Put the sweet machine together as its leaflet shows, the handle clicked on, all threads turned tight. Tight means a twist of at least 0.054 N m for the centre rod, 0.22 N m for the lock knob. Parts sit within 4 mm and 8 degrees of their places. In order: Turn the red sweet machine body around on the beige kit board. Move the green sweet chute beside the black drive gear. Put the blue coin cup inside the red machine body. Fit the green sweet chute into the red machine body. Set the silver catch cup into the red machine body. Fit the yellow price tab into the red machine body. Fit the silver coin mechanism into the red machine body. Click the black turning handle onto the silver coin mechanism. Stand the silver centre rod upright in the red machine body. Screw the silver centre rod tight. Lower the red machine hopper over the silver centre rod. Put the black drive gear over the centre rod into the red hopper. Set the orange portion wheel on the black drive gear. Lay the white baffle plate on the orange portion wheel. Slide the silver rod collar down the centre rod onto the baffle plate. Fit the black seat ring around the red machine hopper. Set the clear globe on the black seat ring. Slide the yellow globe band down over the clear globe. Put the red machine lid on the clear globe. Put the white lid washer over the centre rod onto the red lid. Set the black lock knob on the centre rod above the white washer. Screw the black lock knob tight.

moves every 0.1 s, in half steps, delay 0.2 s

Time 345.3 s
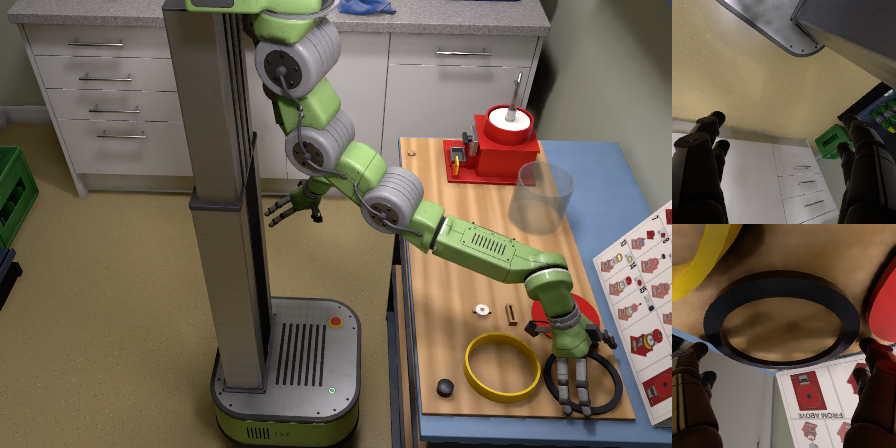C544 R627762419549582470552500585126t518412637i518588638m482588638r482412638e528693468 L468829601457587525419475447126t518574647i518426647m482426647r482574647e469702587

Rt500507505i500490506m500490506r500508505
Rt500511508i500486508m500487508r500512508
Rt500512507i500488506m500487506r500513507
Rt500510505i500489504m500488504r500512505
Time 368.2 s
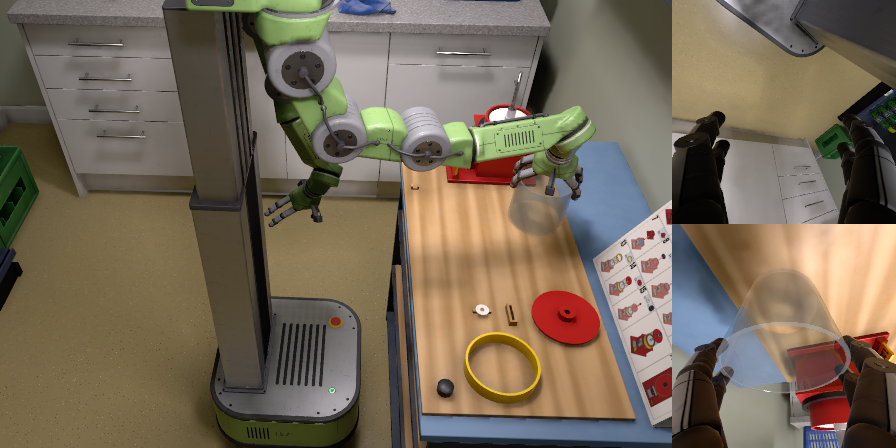C544 R625738536512591541404500528123t519430646i518569646m482568646r482429646e542679497 L468829601457587525419475447126t518574647i518426647m482426647r482574647e470702587

Rt500508503i500475505m500476505r500527505
Rm500477504
hold
hold
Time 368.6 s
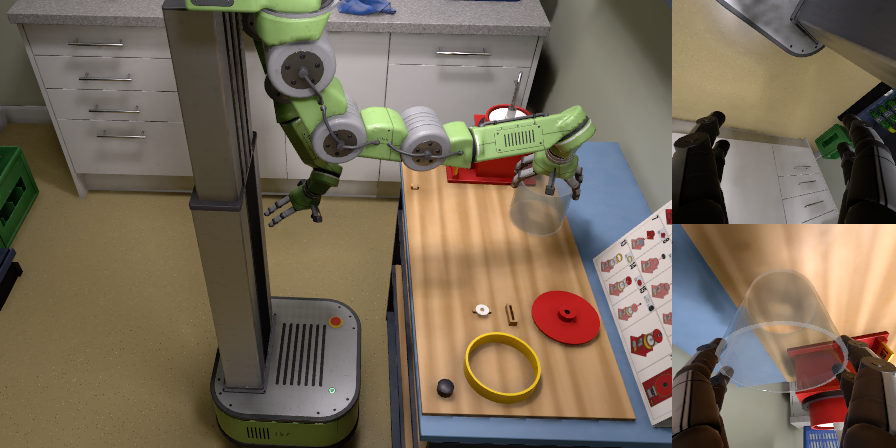C544 R626738536512591541404500528121t519429647i518566647m482566648r482429646e542679497 L468829601457587525419475447126t518574647i518426647m482426647r482574647e470702587

hold
R498496498
R498494498
R498490498
R498482500
R498472500
R496460500
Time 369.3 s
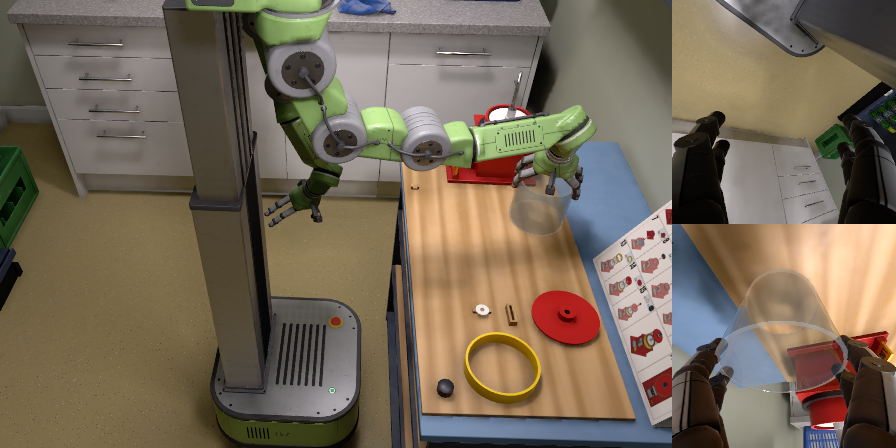C544 R626737536512591541404500528121t519429646i518566647m482566648r482429646e542679497 L468829601457587525419475447126t518574647i518426647m482426647r482574647e470702587

R496444504
R493432511
R492424519
R490418525
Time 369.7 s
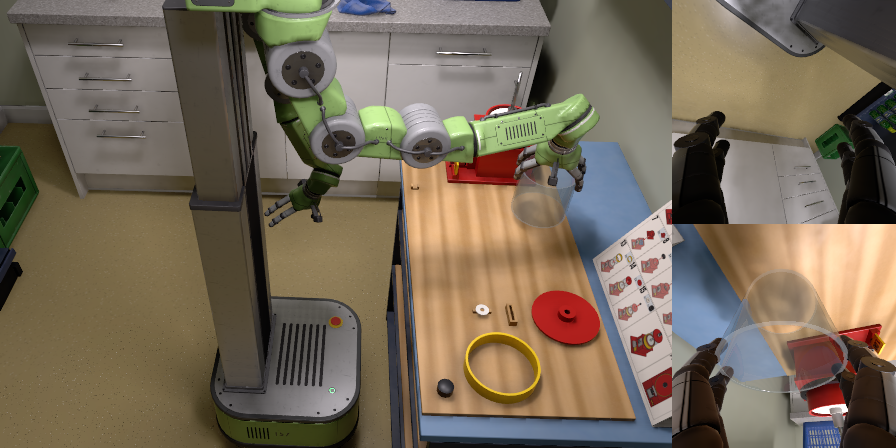C544 R625728537512590541404500528121t519429646i518566647m482566648r482429646e542675497 L468829601457587525419475447126t518574647i518426647m482426647r482574647e470702587

R491414529500500500500
R491412531
R489414533
R489414533
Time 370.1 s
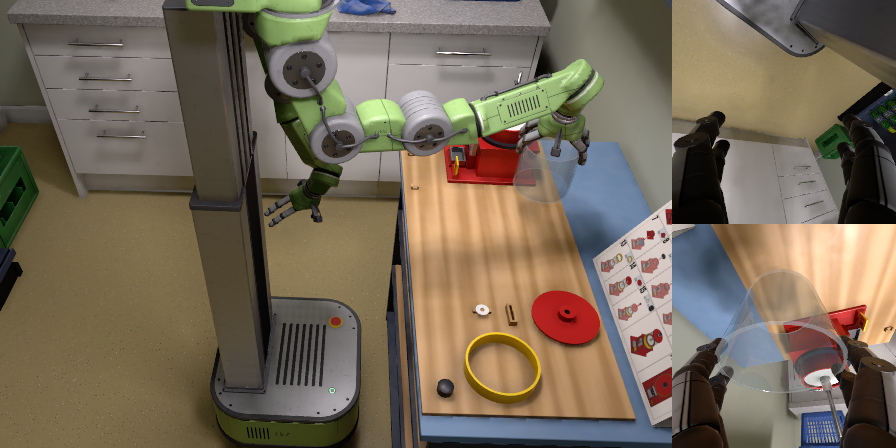C544 R623709543512590541404501528121t519429646i518566647m482566648r482429646e542668500 L468829601457587525419475447126t518574647i518426647m482426647r482574647e470702587

R489414531500500500500
R489414531
R487414531
R487414533500500500500
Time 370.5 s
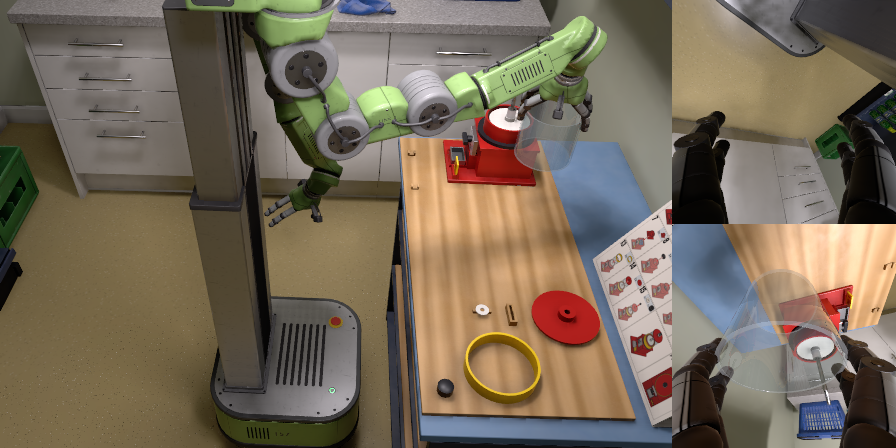C544 R622694549513591541404501528121t519429646i518566647m482566648r482429646e543659504 L468829601457587525419475447126t518574647i518426647m482426647r482574647e470702587

R489414533
R487414535
R487414535500502500500
R485416537
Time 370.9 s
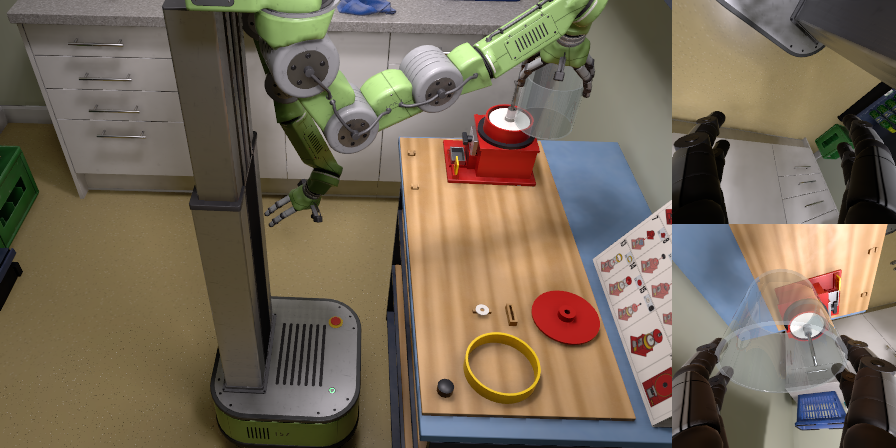C544 R619674558513591540404501529121t519429646i518566647m482566648r482429646e545648508 L468829601457587525419475447126t518574647i518426647m482426647r482574647e470702587

R486418541e510444527
R484424548e509448529
R483430554e507452534
R479442560e507464537
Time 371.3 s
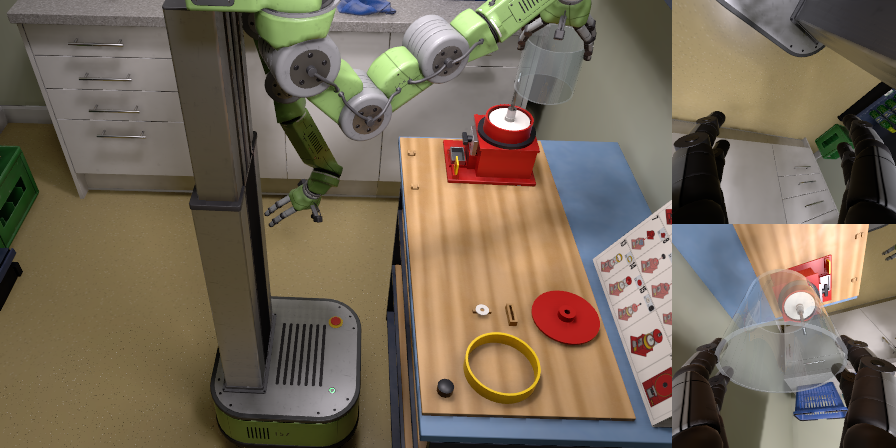C544 R617659566513591540404500530121t519429646i518566647m482566648r482429646e546636514 L468829601457587525419475447126t518574647i518426647m482426647r482574647e471702587

R478474564e502488540
R478512566i500479503m500480503r500528505
R481544554
R485564537502502500500
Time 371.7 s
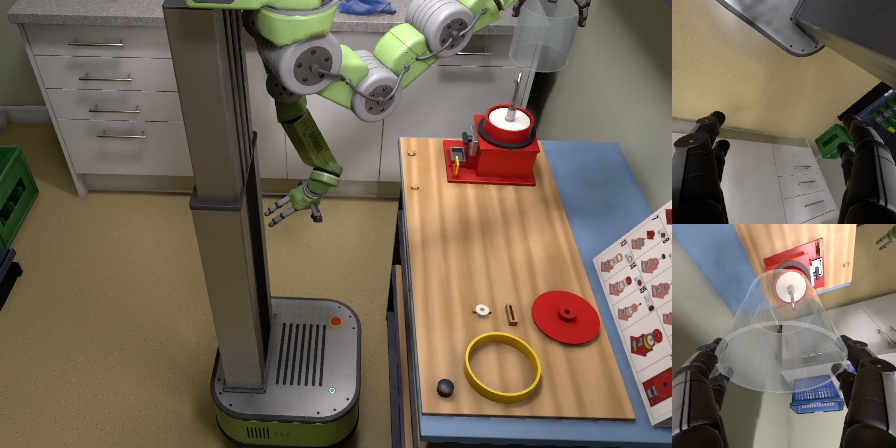C544 R613652581513591540404500529121t519429647i518566647m482566648r482429646e546632522 L468829601457587525419475448126t518574647i518426647m482426647r482574647e471702587

R492580521
R495584511
R494588505500500500500
R496586500
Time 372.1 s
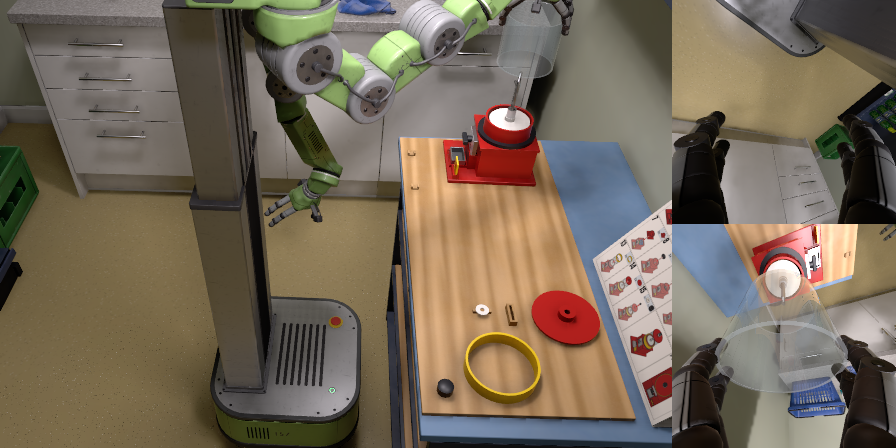C544 R611665587513591540405500530121t519429647i518566647m482566648r482429646e544644524 L468829601457587525419475448126t518574647i518426647m482426647r482574647e471702587

R496584500
R496578500
R496564498
R498550496
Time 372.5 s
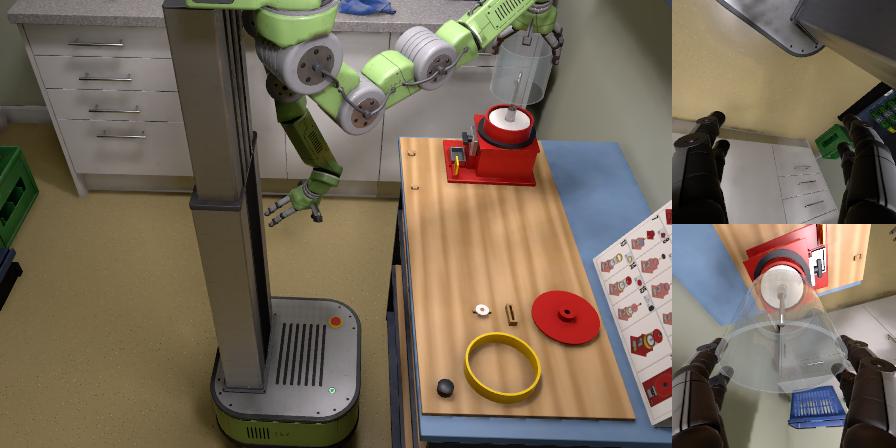C544 R611686588513591540405500530121t519429647i518566647m482566648r482429646e542656523 L468829601457587525419475447126t518574647i518426647m482426647r482574647e471702587

R498532496
R498516496
R498508496
R498504498
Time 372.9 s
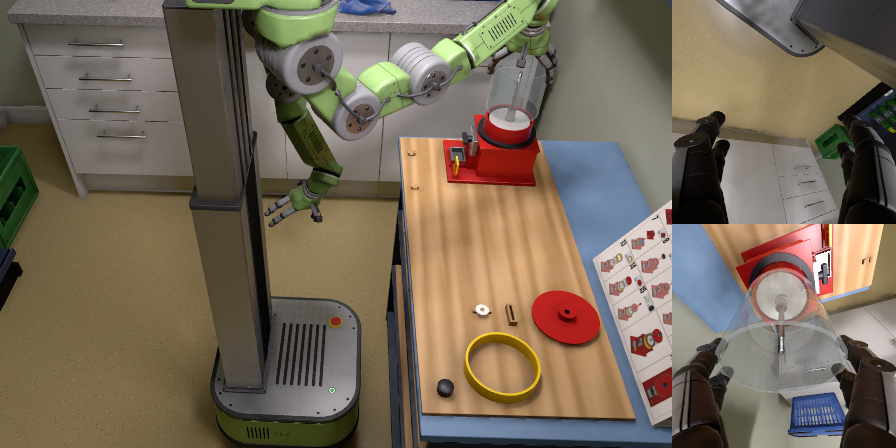C544 R611695588513591540405500530121t519429647i518566647m482566648r482429646e541660523 L468829601457587525419475447126t518574647i518426647m482426647r482574647e471702587

R496502498
R496500498
R498500498
hold
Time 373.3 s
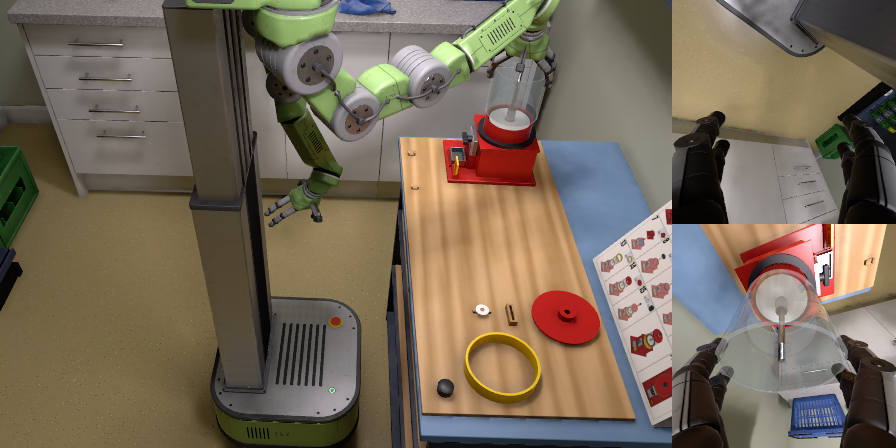C544 R611696588513591540405500530121t519429647i518566647m482566648r482429646e541661523 L468829601457587525419475447126t518574647i518426647m482426647r482574647e471702587

R498498496
hold
hold
hold
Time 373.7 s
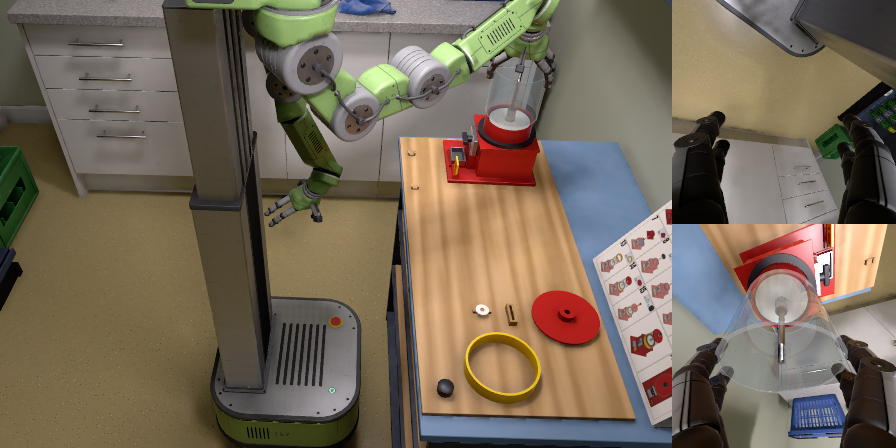C544 R611696588513591540405500530121t519429647i518566647m482566648r482429646e541661523 L468829601457587525419475447126t518574647i518426647m482426647r482574647e471702587

R498508498
R498518496500502502500
R496522496
R498516496500500500500
R498508498
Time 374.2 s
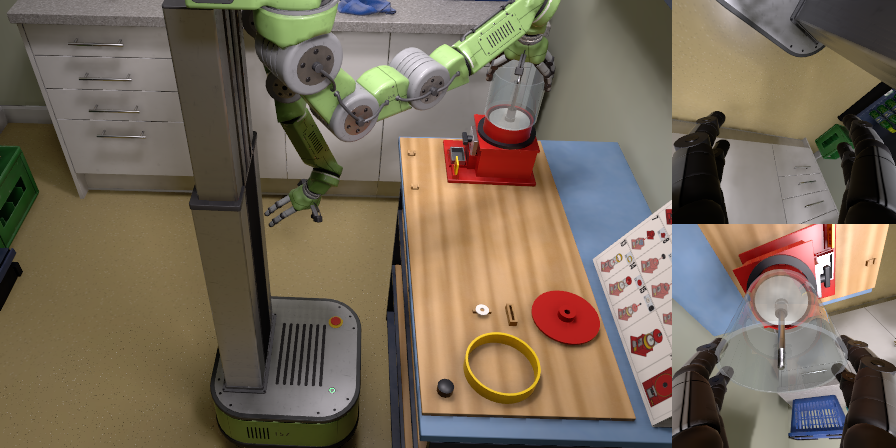C544 R611699588512591540405499531121t519429647i518566647m482566648r482429646e541663522 L468829601457587525419475447126t518574647i518426647m482426647r482574647e471702587

hold
hold
hold
hold
R496512498
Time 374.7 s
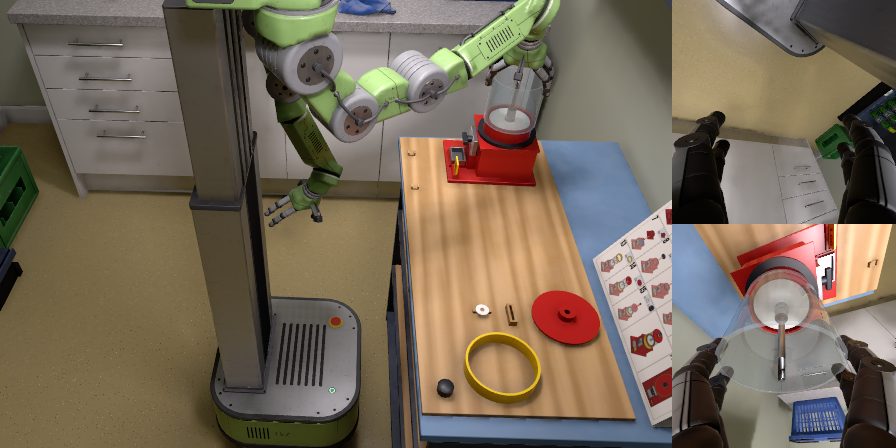C544 R611701588512591540405499531121t519429647i518566647m482566648r482429646e541663522 L468829601457587525419475447126t518574647i518426647m482426647r482574647e471702587

R498524498
R498528496t499507502r500529505
R498522496
R498518498
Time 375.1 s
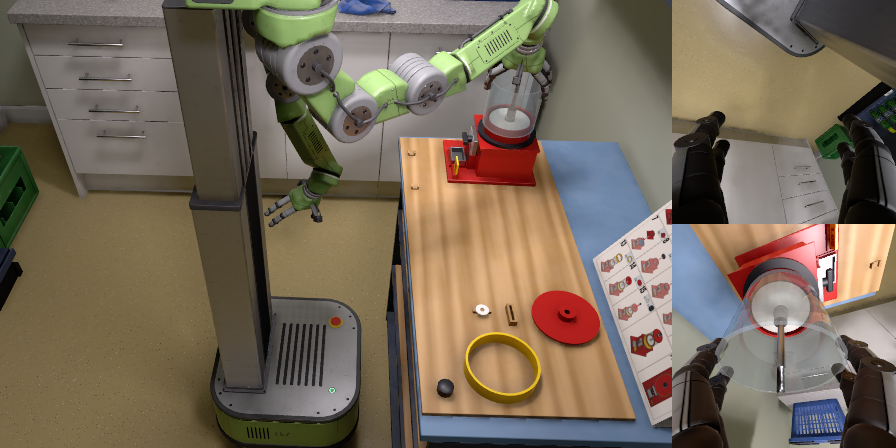C544 R611705588512591540405499531121t519429647i518566647m482566648r482429646e540665522 L468829601457587525419475447126t518574647i518426647m482426647r482574647e471702587

R498512498
hold
hold
hold
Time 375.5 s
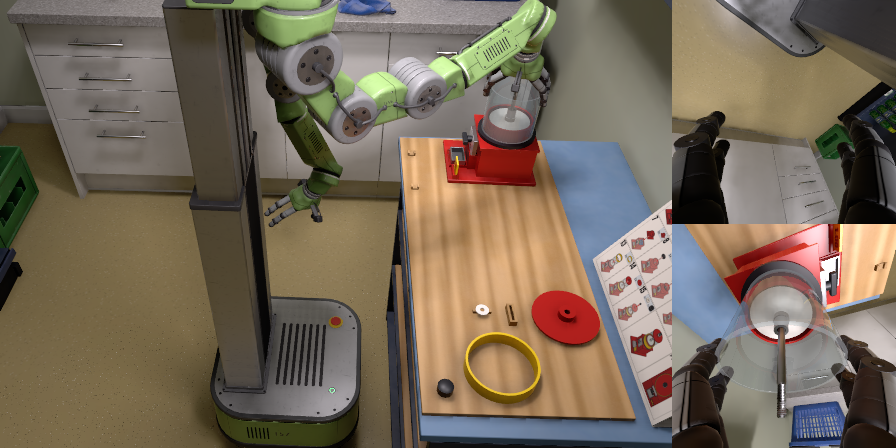C544 R611709588512591540405499531121t519429646i518566647m482566648r482429646e540667522 L468829601457587525419475447126t518574647i518426647m482426647r482574647e471702587

R498498498t500504501i500490502m500490502r500515503
Rt501500500i500500501m500500501r500500501
Rt500499500i500501500m500501500r500499500
Rt500498500i500501500m500501500r500498500
Rt499498500i500501500m500501500r500499500
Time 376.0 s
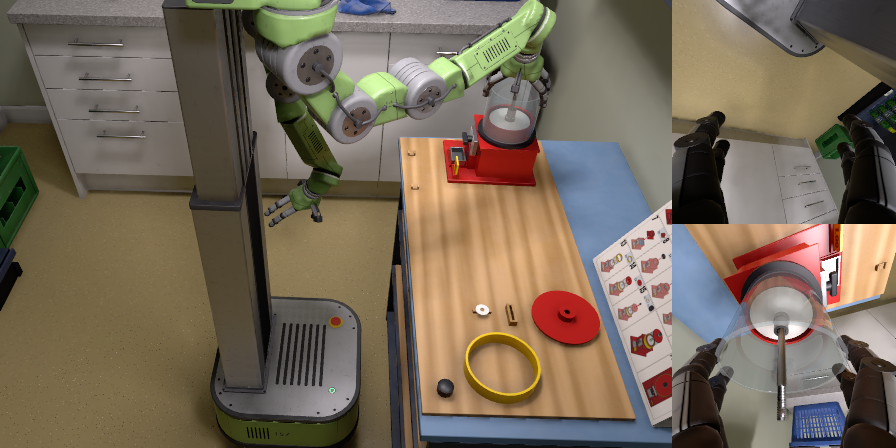C544 R611709588512591540405500531126t519426646i518569647m482570647r482426646e540667522 L468829601457587525419475447126t518574647i518426647m482426647r482574647e471702587

Rt500497500i500502500m500502500r500498500
Rt500492497i500510497m500510497r500492497
Rt500491495i500512495m500512495r500491496
Rt500494496r500494496
Rr500497498
hold
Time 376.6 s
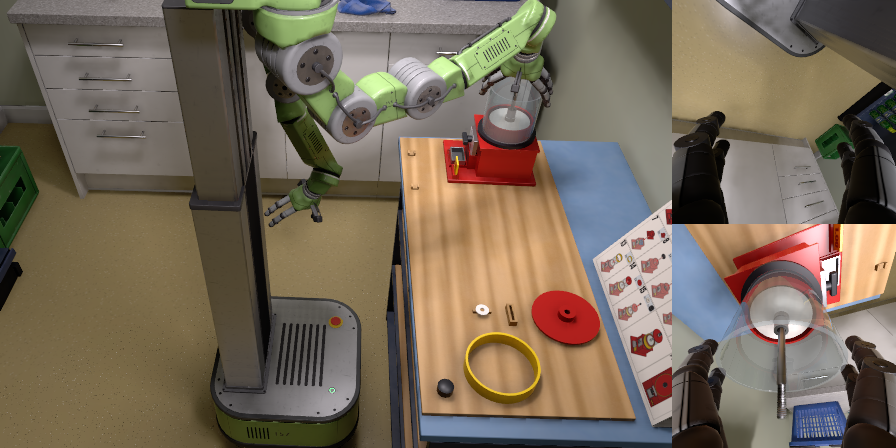C544 R611709588512591540405500531126t519417642i518580643m482581643r482419642e540667522 L468829601457587525419475447126t518574647i518426647m482426647r482574647e471702587

hold
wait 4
R497478494
R495460486498500500500
R490464459490498499500
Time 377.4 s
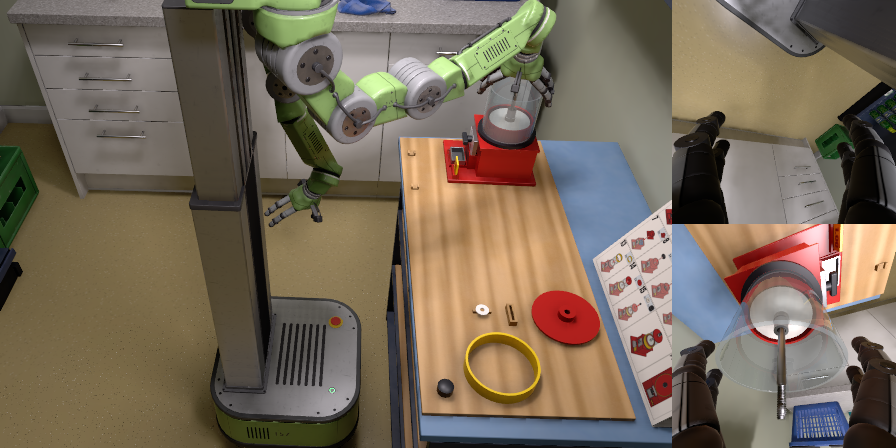C544 R611709588512591540405499531126t519417641i518582642m482582642r482418642e540667522 L468829601457587525419475447126t518574647i518426647m482426647r482574647e471702587

R484486429478498500500t500498499i500503498m500502498r500498498
R480508407468498501500t500495497i500506496m500506496r500495496
R479522398464496499500t500495497
R480530393462496501500r500496497
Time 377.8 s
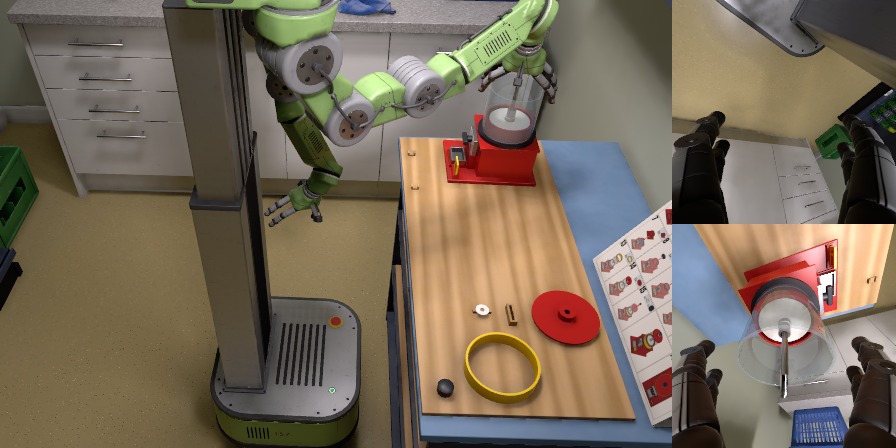C544 R609703577513594530405503530126t519416641i518583641m482582641r482417641e538666519 L468829601457587525419475447126t518574647i518426647m482426647r482574647e471702587

R480532393460496502500
R478534394460496502500
R478534394460494504500e480526484
R478532394458496504500
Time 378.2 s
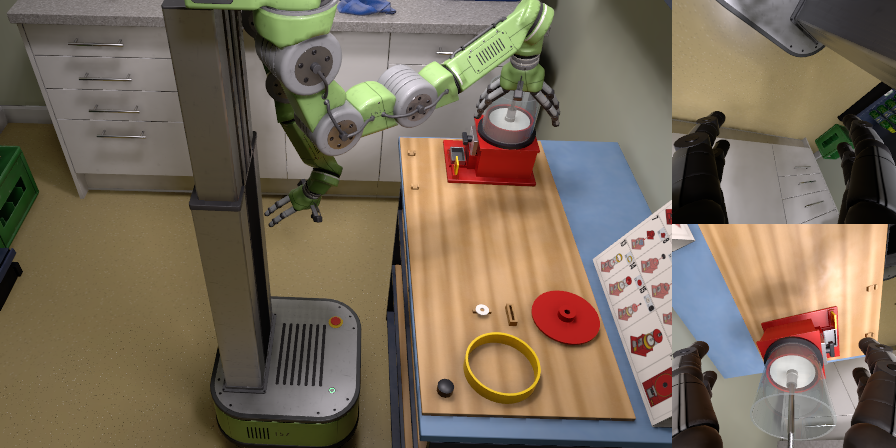C544 R606710555512599505404511525126t519412638i518587638m482587638r482413638e533669514 L468829601457587525419475447126t518574647i518426647m482426647r482574647e471702587

R478532394458496504500
R478532394460496506500
R478534394460496506500
R478534394460496506500
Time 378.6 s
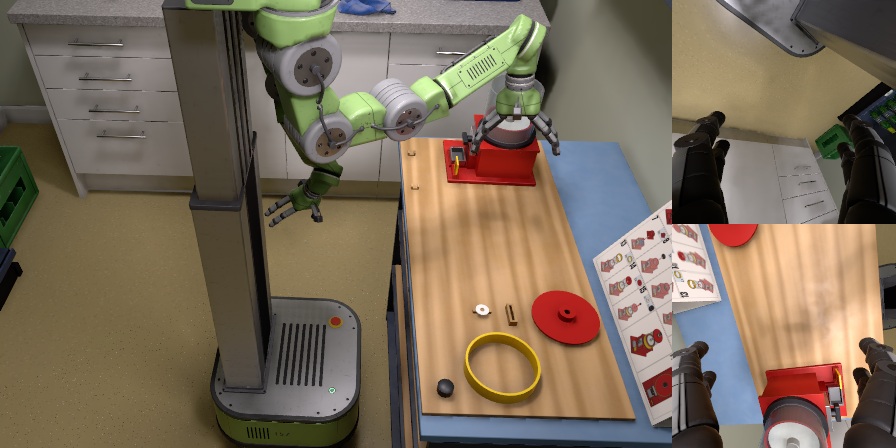C544 R601717530510596474403515518126t519412638i518588638m482588638r482412638e529675510 L468829601457587525419475447126t518574647i518426647m482426647r482574647e471702587

R478534394460496506500
R478534394460496506500
R478534394461498508500
R478536394461498508500
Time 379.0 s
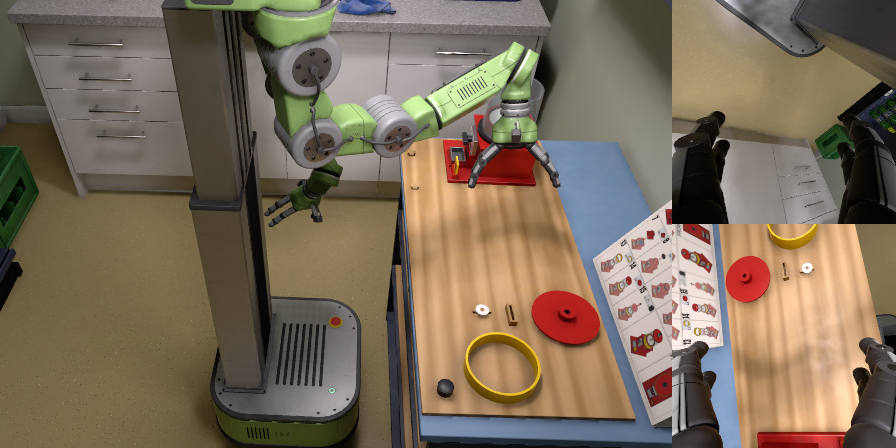C544 R598723510508587452402515511126t519412638i518588638m482588638r482412638e524683505 L468829601457587525419475447126t518574647i518426647m482426647r482574647e471702587

R478536396461498508500
R478536394461498508500
R478534394461498508500
R478534394461498508500
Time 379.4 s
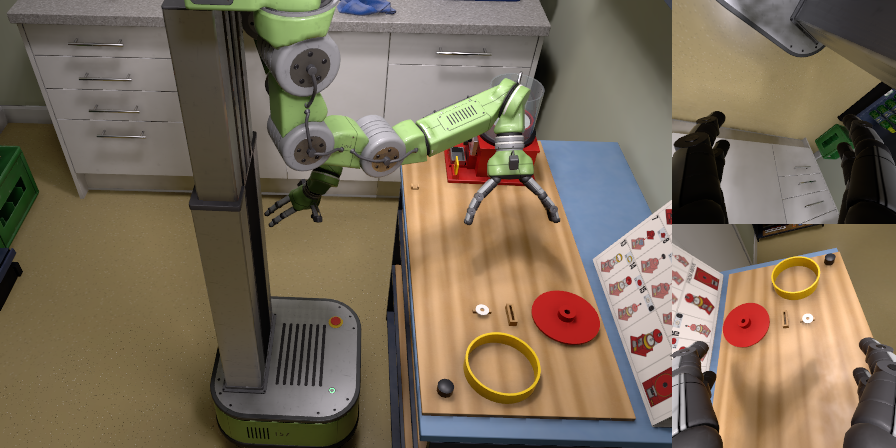C544 R593731484504569428401512506126t519412638i518588638m482588638r482412638e519691500 L468829601457587525419475447126t518574647i518426647m482426647r482574647e471702587

R478536396461498510500
R478536396461498510500
R480536393461500510500
R480538393461500510500
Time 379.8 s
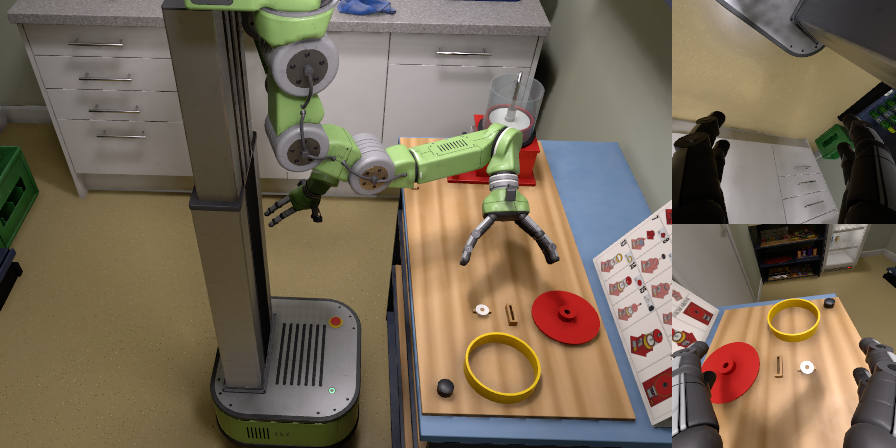C544 R589737461501547412400506503126t519412638i518588638m482588638r482412638e516697496 L468829601457587525419475447126t518574647i518426647m482426647r482574647e471702587

R481536397465500509500
R482534413474498506500
R488528433484498503500
R492522461
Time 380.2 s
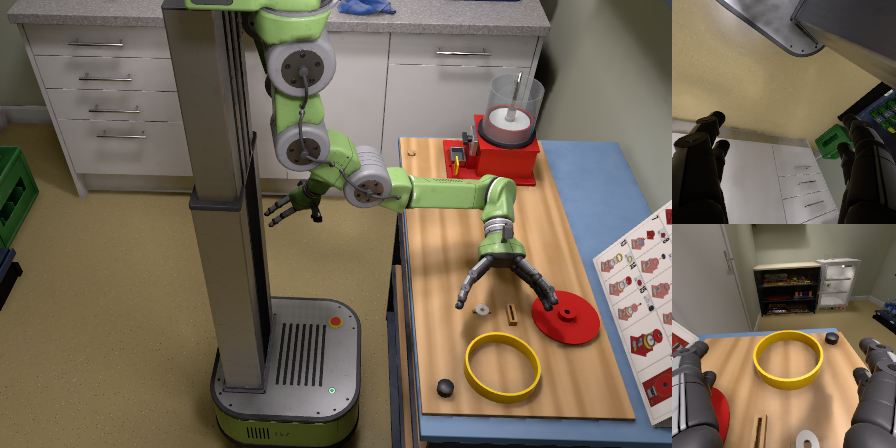C544 R586744440498524403400501503126t519412638i518588638m482588638r482412638e516701491 L468829601457587525419475447126t518574647i518426647m482426647r482574647e471702587

R496512482
R497508492
R497506494
R500504496
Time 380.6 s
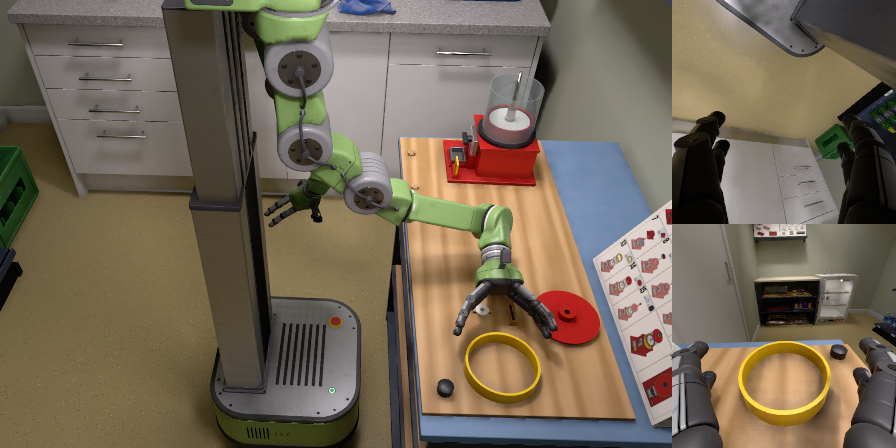C544 R585747435498521402400500502126t519412638i518588638m482588638r482412638e517701490 L468829601457587525419475447126t518574647i518426647m482426647r482574647e471702587

R500502496
R498502496
R498502498
hold
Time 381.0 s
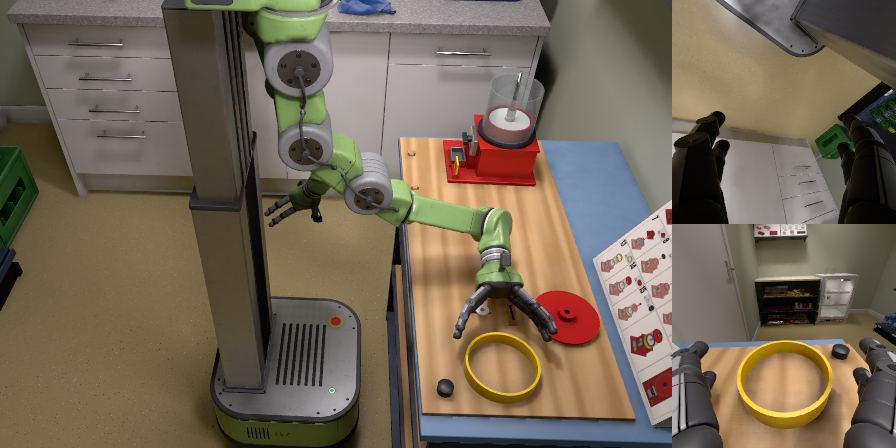C544 R585748434498521402400500502126t519412638i518588638m482588638r482412638e517701489 L468829601457587525419475447126t518574647i518426647m482426647r482574647e471702587

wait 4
R498500500
hold
hold
hold
R499512488498500500500
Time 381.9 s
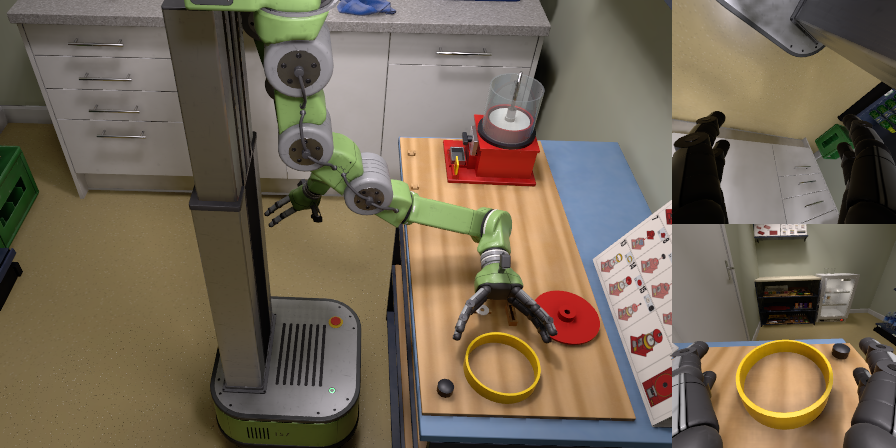C544 R585749434498521402400500502126t519412638i518588638m482588638r482412638e517701489 L468829601457587525419475447126t518574647i518426647m482426647r482574647e471702587

R500526478
R497534472
R497530472500500500500
R498524474
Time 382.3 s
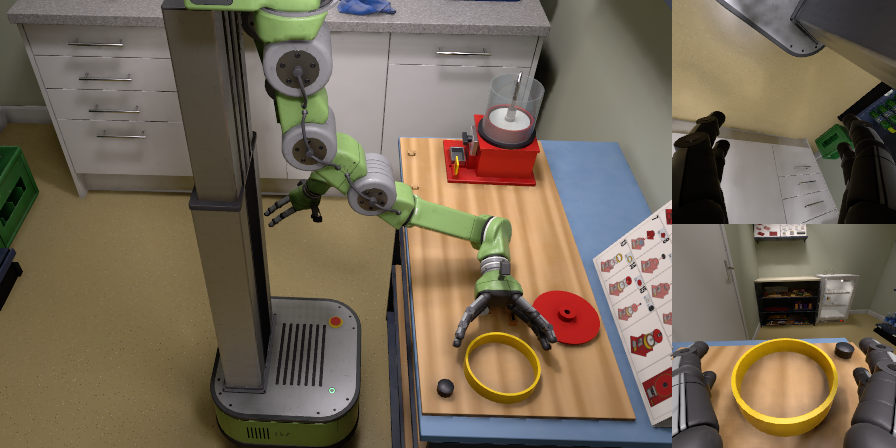C544 R585753430498520402400500502126t519412638i518588638m482588638r482412638e520701488 L468829601457587525419475447126t518574647i518426647m482426647r482574647e471702587

R498518482
R497510492
R498502498
hold
